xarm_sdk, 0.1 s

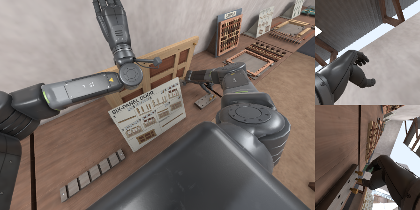R 275 -701 68, -79 -23 -57, 28 -96 0, 15, tips 15 26 124, 15 68 125, 7 44 74, -10 40 66, -21 39 59. L 494 -178 560, 98 -18 1, 2 7 -100, 60, tips 15 -9 124, 21 -84 126, 4 -84 126, -12 -84 122, -27 -87 109. Base. Head -35 55. Camera 50 -43 672, 47 -33 -82, -57 -82 0
right.set_servo_cartesian([274.9, -700.7, 68.4, -180.0, 55.5, 16.4])
right.set_gripper_position(130)
right.move_thumb(14.7, 25.8, 124.1)
right.move_index(15.5, 67.6, 125.4)
right.move_middle(6.5, 43.6, 74.3)
right.move_ring(-10.0, 40.3, 66.1)
right.move_little(-21.2, 38.9, 59.3)
left.set_servo_cartesian([494.0, -178.2, 559.8, -89.6, 4.1, -100.2])
left.set_gripper_position(533)
left.move_thumb(15.3, -8.8, 124.3)
left.move_index(21.3, -83.8, 125.6)
left.move_middle(3.9, -84.1, 125.6)
left.move_ring(-12.2, -84.4, 121.6)
left.move_little(-27.2, -86.8, 109.4)
base.move(0.0, 0.0, 0.0)
head.move(-34.9, 54.9)

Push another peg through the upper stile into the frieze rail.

right.set_servo_cartesian([274.7, -701.0, 52.3, -180.1, 55.4, 16.3])
right.move_thumb(14.9, 26.3, 124.1)
right.move_index(15.4, 67.1, 125.3)
right.move_middle(6.5, 43.4, 74.1)
right.move_ring(-10.1, 40.5, 65.6)
right.move_little(-20.9, 38.9, 59.3)
left.set_servo_cartesian([493.8, -178.2, 559.9, -89.6, 4.1, -100.1])
left.set_gripper_position(535)
left.move_thumb(14.7, -8.2, 124.3)
left.move_index(21.3, -84.0, 125.6)
left.move_middle(3.9, -84.3, 125.6)
left.move_ring(-12.1, -84.4, 121.6)
left.move_little(-27.0, -86.4, 109.2)
